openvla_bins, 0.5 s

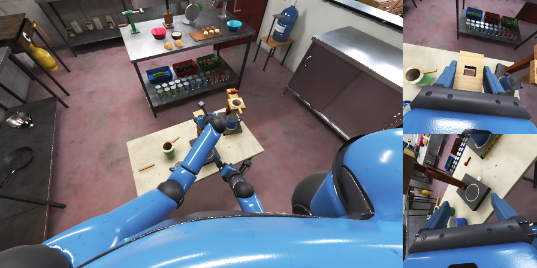R 116 148 802, -23 -34 91, 80 47 38, 94. L -4 -92 832, -31 -25 92, 91 -34 22, 60. Base. Camera 943, 0 -54 -84

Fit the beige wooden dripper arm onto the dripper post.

128 128 128 128 128 128 255 128 145 154 128 128 128 135 128 128 128
